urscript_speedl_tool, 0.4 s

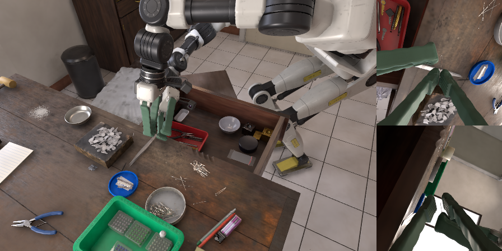R -104 581 531, -1 5 -100, 55 -83 -5, 12. L -142 556 521, -17 95 -25, -26 -29 -92, 1. Camera 762, -4 72 69, 100 5 0

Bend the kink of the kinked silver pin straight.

speedl(in_tool([-0.001, -0.001, 0.026, 0.00, 0.00, 0.00]), a=5) # right
rq_move(231) # right
speedl(in_tool([-0.001, 0.009, 0.000, 0.11, 0.04, -0.20]), a=5) # left
rq_move(255) # left
